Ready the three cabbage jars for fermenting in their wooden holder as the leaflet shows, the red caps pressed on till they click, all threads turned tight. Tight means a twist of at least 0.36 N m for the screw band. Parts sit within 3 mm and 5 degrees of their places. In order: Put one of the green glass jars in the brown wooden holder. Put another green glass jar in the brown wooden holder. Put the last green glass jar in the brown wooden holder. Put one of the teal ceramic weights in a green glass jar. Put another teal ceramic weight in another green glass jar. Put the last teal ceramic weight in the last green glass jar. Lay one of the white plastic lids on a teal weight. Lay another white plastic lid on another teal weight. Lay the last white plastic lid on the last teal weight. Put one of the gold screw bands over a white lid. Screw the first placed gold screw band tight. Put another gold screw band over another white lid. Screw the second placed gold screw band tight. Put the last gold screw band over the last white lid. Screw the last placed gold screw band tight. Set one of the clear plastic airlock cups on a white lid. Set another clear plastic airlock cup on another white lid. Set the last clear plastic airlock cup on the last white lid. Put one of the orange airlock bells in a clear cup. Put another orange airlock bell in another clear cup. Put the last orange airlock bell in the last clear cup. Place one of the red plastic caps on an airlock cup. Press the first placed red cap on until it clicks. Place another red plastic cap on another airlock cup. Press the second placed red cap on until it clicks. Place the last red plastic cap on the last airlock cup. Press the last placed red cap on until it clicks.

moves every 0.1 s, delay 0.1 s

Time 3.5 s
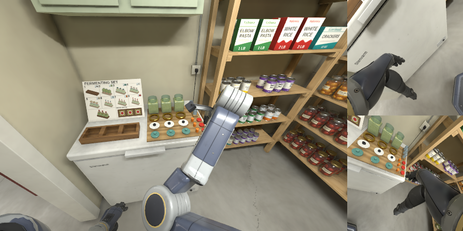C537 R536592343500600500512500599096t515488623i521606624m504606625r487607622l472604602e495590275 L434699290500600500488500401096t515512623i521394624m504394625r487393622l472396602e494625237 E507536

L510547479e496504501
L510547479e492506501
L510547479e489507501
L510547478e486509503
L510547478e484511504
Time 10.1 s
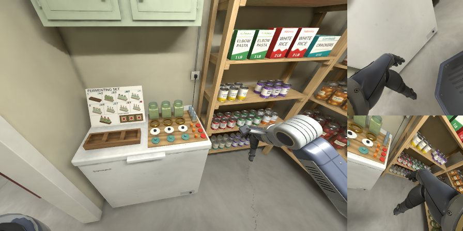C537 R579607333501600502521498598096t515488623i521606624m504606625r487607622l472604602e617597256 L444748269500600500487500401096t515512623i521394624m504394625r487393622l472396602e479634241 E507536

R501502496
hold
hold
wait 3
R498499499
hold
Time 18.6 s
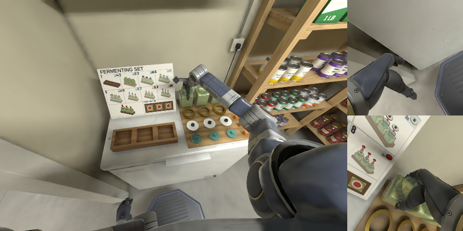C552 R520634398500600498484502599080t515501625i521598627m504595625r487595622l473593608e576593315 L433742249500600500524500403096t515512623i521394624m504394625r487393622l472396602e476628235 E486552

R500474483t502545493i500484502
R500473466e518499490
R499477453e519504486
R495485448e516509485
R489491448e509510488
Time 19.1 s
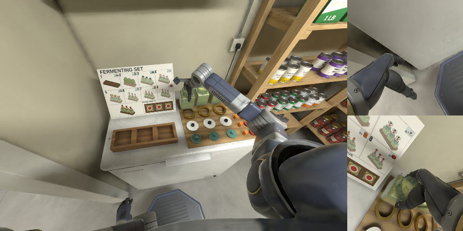C552 R520624383500600500484500599079t516502625i521597626m504595625r487595621l473593608e583594310 L433742249500600500524500403096t515512623i521394624m504394625r487393622l472396602e476628235 E486552

R483493450e503509492
R475492454e495506499
R468494456e487504506
R462495460e479502513
R459496463t500544493i500485503m501486500l499503499e473501516
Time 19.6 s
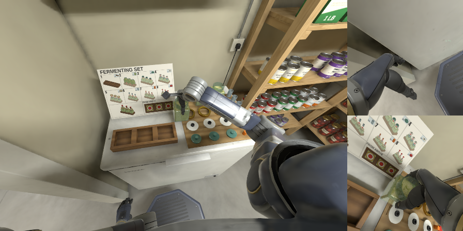C552 R508623358500600500484500599079t516502625i521597626m504595625r487595621l473593608e583599307 L433742249500600500524500403096t515512623i521394624m504394625r487393622l472396602e476629235 E486552

R458496467e467499518
R456497469e463498518
R454496472m500488499r500498501e458496518
R453496476e454495516
R452497478r500497501l500499501e452494512
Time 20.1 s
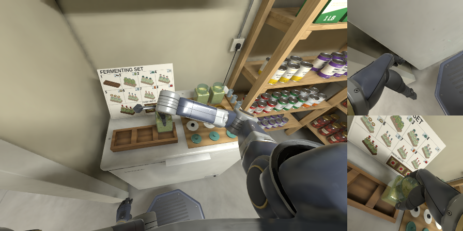C552 R484623342500600500484500599081t514501625i521599626m504594626r487595622l473596607e564599316 L433742249500600500524500403096t515512623i521394624m504394625r487393622l472396602e476629235 E486552

R451496480r501495500e451492509
R451496482e450491505
R450497483r500495500l500502499e451490502
R450496485e452489498
R450496486e453488495
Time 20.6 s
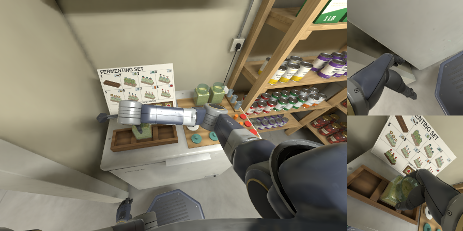C552 R457623332500600499484501599081t514501625i521599626m504594626r488594622l473595607e537595320 L433742249500600500524500403096t515512623i521394624m504394625r487393622l472396602e476629235 E486552

R452496487e455487492
R455496488e458487489
R466496492e469489490
R478497495t503546494i499485503m501489500r500496500e479493492
R491497498e491496497
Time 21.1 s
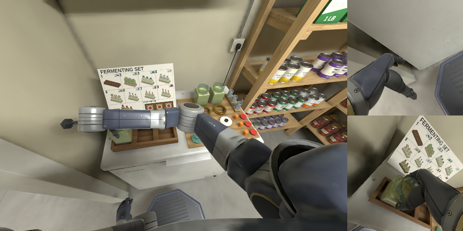C552 R433623327501600499484501599081t514501625i521599626m504594626r487594622l473596606e514589315 L434742249500600500524500403096t515512623i521394624m504394625r487393622l472396602e477629235 E486552

R499496499e498498500
Re501499501
Rr500497501
hold
Rr500495501
R502496499
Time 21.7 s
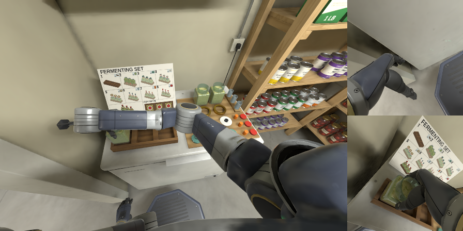C552 R432623326500600500484500599081t515501625i521599626m504594626r487594622l473596606e512588314 L433742249500600500524500403096t515512623i521394624m504394625r487393622l472396602e477628235 E486552

R503496500
hold
hold
hold
R502495501496500503500
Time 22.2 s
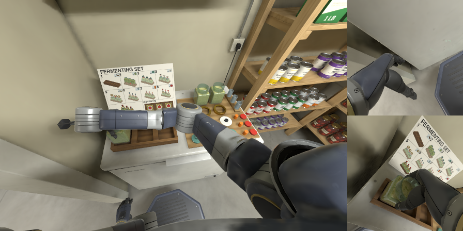C552 R432623327500600500484500599081t515500625i521599626m504594626r487594622l473596606e512588314 L433742249500600500524500403096t515512623i521394624m504394625r487393622l472396602e477628235 E486552

R503494504491500506500
R505498505491500505500
R506502504494500504500
R506502504i499486502m500489499r500496500
R505500504501500500500
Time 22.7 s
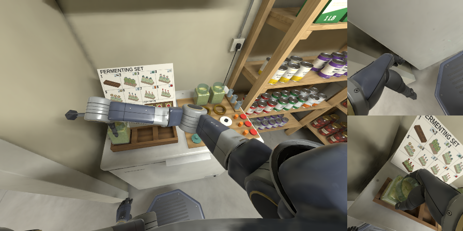C552 R433624329493599487484511598081t515500625i521599626m504594626r487594622l473596606e517591315 L433742249500600500524500403096t515512623i521394624m504394625r487393622l472396602e477628235 E486552

R501502499504500497500
R497506493507500495500
R495510491508500495500
R496511492506500496500
R498510495503500498500e495500497
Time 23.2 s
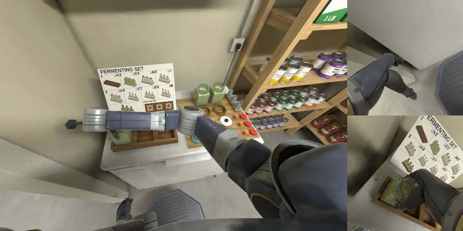C552 R432629328499600497484503599081t515500625i521600626m504594626r487594622l473596606e514592314 L433742249500600500524500403096t515512623i521394624m504394625r487393622l472396602e477628235 E486552

R501507497e499501499
R502502499e500500500
hold
hold
hold
R501500499t501524500i500493502m500495500r500498500
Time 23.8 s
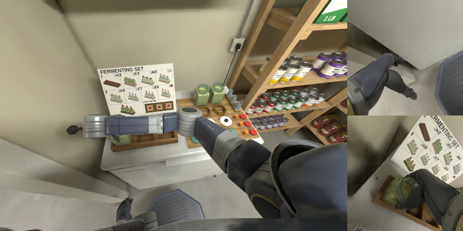C552 R432633327501600498484502599081t515500625i521600626m504593626r487594622l473596606e513592313 L433742249500600500524500403096t515512623i521394624m504394625r487393622l472396602e477629235 E486552

Rt501500500i500501500m500499500r500499500
Rt500499500i500502499m500502500r500502500l500502499
Rt500499500r500502500l500501500
hold
Rl500501500
R502495498
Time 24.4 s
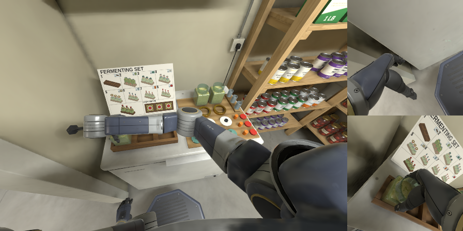C552 R432633327500600499484501599087t515496624i521600626m504595626r487596622l472598606e513592313 L433742249500600500524500403096t515512623i521394624m504394625r487393622l472396602e476629235 E486552

R502485498501500500500t500503501i500502499
R502471498i500503499
R502458498501500500500t500503501
R512459501501500500500t500492499i500505499m500511500r500510500l500508496e503482510
R530472506t500490498i500505498e521492515
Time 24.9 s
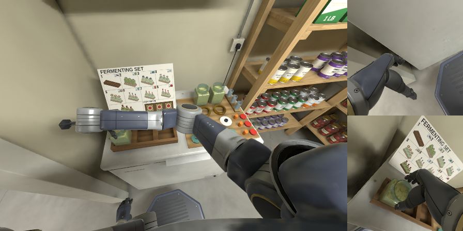C552 R432621327500600500484500599084t515499625i521599626m504595626r487596622l473598606e512588314 L433742249500600500524500403096t515512623i521394624m504394625r487393622l472396602e476629235 E486552

R545486511t500491498i500505498r500508499l499507496e535504515
R552496512l499503498e544511513
R553500513l499501499e548513510
R552502513e549513506
R551502514e549511502
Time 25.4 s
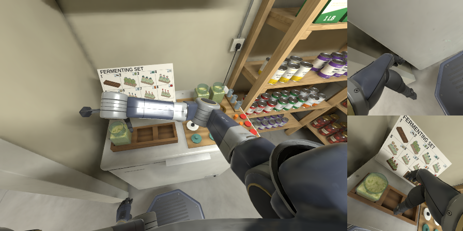C552 R455613333500600500484500599096t515489623i521605624m504606626r487606621l472603603e531590321 L433742249500600500524500403096t515512623i521394624m504394625r487393622l472396602e476629235 E486552

R551502515e551510499
R551502517e550510495
R550502518e549509491
R549502519e548508487
R549501521e546507483
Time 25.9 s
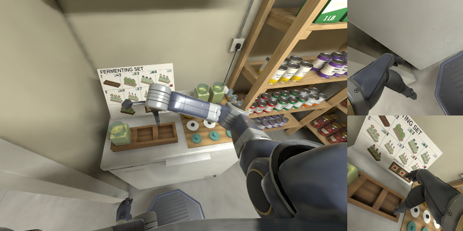C552 R483615342500600500484500599096t515488623i521605624m504606626r487607621l473602604e558595320 L433742249500600500524500403096t515512623i521394624m504394625r487393622l472396602e476629235 E486552

R548501522t500499500e544506481
R547501524e540504480
R546502526e535503479
R544502528e530502480
R543501530e525500482
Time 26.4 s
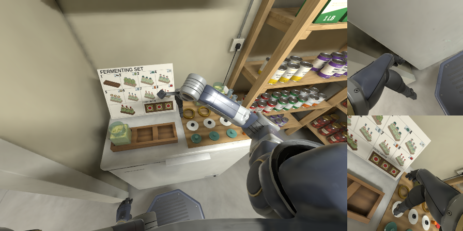C552 R509616355500600500484500599096t515487623i521605624m504606626r487607621l473602604e581599309 L433742249500600500524500403096t515512623i521394624m504394625r487393622l472396602e476629235 E486552

R541501532e520499486
R538501535e515497490
R536501538e511494495
R533501541e506492501
R529501543e501491506
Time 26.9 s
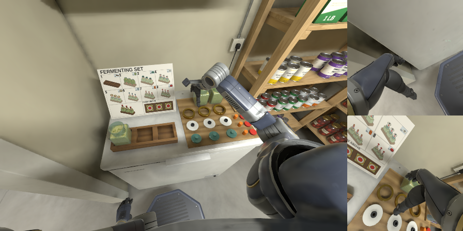C552 R531617374500600500484500599096t515487623i521605624m504606626r487607621l473602604e591597302 L433742249500600500524500403096t515512623i521394624m504394625r487393622l472396602e476629235 E486552

R525501544e496488511
R521501545e492486515
R515501539e490488515
R508501528e491491512
R503500516
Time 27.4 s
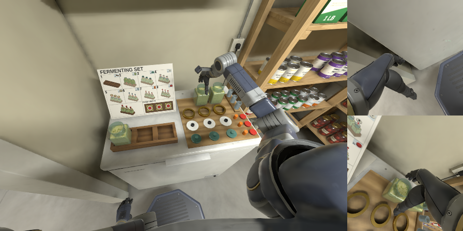C552 R545619398500600499484501599096t515487623i521605624m504606626r487607621l473602604e589590309 L433742249500600500524500403096t515512623i521394624m504394625r487393622l472396602e476629235 E486552

R500499505
hold
hold
R499499499
R499504499
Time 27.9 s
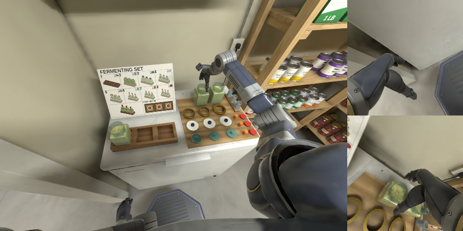C552 R546619403500600500484500599096t515487623i521605624m504606626r487607621l473602604e587589311 L433742249500600500524500403096t515512623i521394624m504394625r487393622l472396602e476629235 E486552

R499512499
R499520499
R499526499
R499527499
R499523499
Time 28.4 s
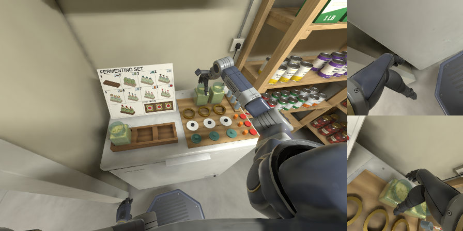C552 R546627403500600500484500599096t515487623i521605624m504606626r487607621l473602604e586593309 L433742249500600500524500403096t515512623i521394624m504394625r487393622l472396602e476629235 E486552

R499514499
R499505498
R499500498
hold
Rt500502501i500487502m500492500r500491500l500492504
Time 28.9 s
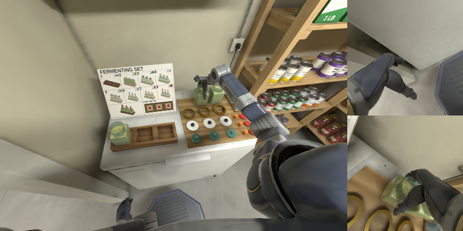C552 R546634403500600500484500599096t515487623i521605624m504606626r487607621l473602604e585596308 L433742249500600500524500403096t515512623i521394624m504394625r487393622l472396602e476629235 E486552

Ri500484502m500488500r500487500l500490505
Ri500487501m500489500r500488500l500495502
Ri500501500m500501500r500495500
Rt500516504i500494501m500501500
Rt500535504i500484501m500495500r500495500
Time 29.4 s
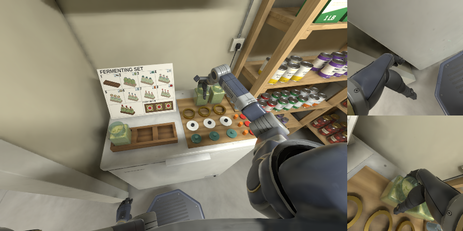C552 R546634403500600500484500599091t515489623i521594626m504595626r487594621l473594607e585596307 L433742249500600500524500403096t515512623i521394624m504394625r487393622l472396602e476629235 E486552

Rt501546501i500475500m500489500r501493501
Rt501539500i499472500r501490501
R499494500t501536499
R499485499e503490504
R499478488t500535499i500472500r501491501
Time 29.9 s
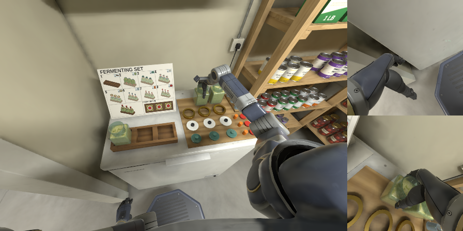C552 R546634403500600500484500599079t516502626i520595626m504596626r487596622l472594607e585596308 L433742249500600500524500403096t515512623i521394624m504394625r487393622l472396602e476629235 E486552

R498475468
R495479452
R490485446
R484490447e510514478
R478493449e506512482
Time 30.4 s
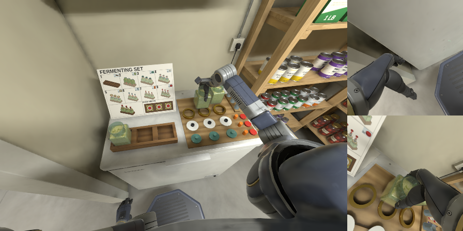C552 R544626385500600501484499599079t516502626i521595626m504596626r487596622l472594607e592600299 L433742249500600500524500403096t515512623i521394624m504394625r487393622l472396602e476629235 E486552

R473493452e501510489
R467493455t499535499r500492500e496508497
R462492459e491506505
R458492462e485504512
R455493465e480502519
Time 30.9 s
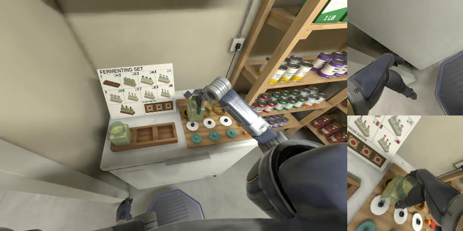C552 R528624360500600501484499599079t516502626i521595626m504596626r487596622l472594607e591606293 L433742249500600500524500403096t515512623i521394624m504394625r487393622l472396602e476629235 E486552

R454494468e476500523
R452495471500500500500t498534499m501490500r501491500e470498526
R450495474e464497528
R449496477e459495528
R449496480e455494526
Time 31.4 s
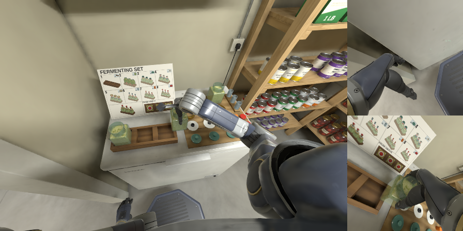C552 R503623344500600501484499599079t515501626i521595626m504596626r487596622l472594607e576606305 L433742249500600500524500403096t515512623i521394624m504394625r487393622l472396602e476629235 E486552

R448497482e452493522
R447497483e450492518
R448496485e450490514
R449496486e451489509
R456497489t500534499i499472499r500490501e459490505
